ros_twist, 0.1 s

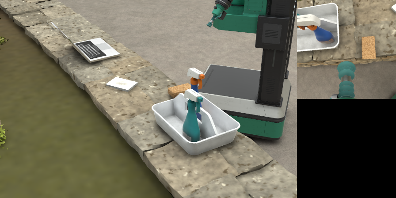R 72 606 333, 37 54 -76, 83 -56 0, 40. Camera -329 2331 984, 32 -81 -50, -93 -36 -3

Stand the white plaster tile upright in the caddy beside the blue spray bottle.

twist: {linear: {x: 0.155, y: -0.006, z: -0.090}, angular: {x: 0.08, y: 0.17, z: -0.09}}
gripper: {position: 0.040}
